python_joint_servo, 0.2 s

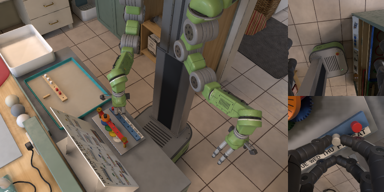R joints -34 -25 71 61 129 135 -67, 393 13 48, 0 0 -100, -64 -77 0, 8, tips 18 -11 146, 18 13 146, -18 6 146, -18 -5 146. L joints 65 -23 83 53 118 151 -144, 246 555 125, 0 0 -100, 96 -29 0, 126, tips 18 74 147, 18 -74 147, -18 -74 147, -18 74 147. Torso joints 787. Base. Camera 905 618 1135, -48 -42 -77, -68 73 2
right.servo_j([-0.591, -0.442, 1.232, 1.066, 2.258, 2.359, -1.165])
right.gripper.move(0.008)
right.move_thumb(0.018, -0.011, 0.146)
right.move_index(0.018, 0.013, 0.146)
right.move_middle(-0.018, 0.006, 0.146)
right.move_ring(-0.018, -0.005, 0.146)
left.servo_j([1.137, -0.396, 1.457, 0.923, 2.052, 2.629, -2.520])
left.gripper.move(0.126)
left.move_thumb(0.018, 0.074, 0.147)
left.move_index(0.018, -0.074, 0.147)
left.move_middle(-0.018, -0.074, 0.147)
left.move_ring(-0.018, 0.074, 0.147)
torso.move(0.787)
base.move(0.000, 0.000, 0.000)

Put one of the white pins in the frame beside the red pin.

right.servo_j([-0.591, -0.439, 1.215, 1.071, 2.271, 2.342, -1.153])
right.gripper.move(0.000)
right.move_thumb(0.018, -0.001, 0.142)
right.move_index(0.018, -0.003, 0.140)
right.move_middle(-0.018, -0.009, 0.138)
right.move_ring(-0.018, 0.010, 0.138)
left.servo_j([1.138, -0.398, 1.458, 0.924, 2.051, 2.629, -2.520])
